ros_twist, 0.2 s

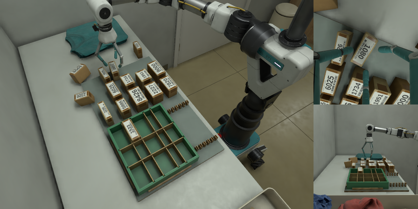R 550 -516 106, 0 0 -100, -99 13 0, 66, tips 0 -39 200, 34 19 200, -34 20 200. Base. Camera 751 301 875, -28 -50 -82, -87 50 -1

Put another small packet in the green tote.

twist: {linear: {x: -0.005, y: -0.003, z: -0.076}, angular: {x: 0.00, y: 0.00, z: -0.02}}
gripper: {position: 0.066}
thumb: {thumb_x: 0.000, thumb_y: 0.000, thumb_z: 0.000}
index: {index_x: 0.000, index_y: 0.000, index_z: 0.000}
middle: {middle_x: 0.000, middle_y: 0.000, middle_z: 0.000}
cmd_vel: {linear: {x: 0.000, y: 0.000}, angular: {z: 0.00}}
